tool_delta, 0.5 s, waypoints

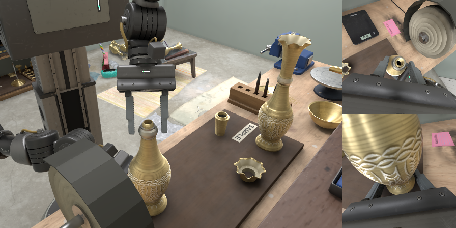R -40 561 484, 83 45 -32, -36 0 -93, 76. L -39 361 486, 5 81 -59, -100 0 -9, 52. Camera 596, 1 56 83, 100 -2 0

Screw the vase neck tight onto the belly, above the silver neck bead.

R500500500500500500490 L468472453501491471511
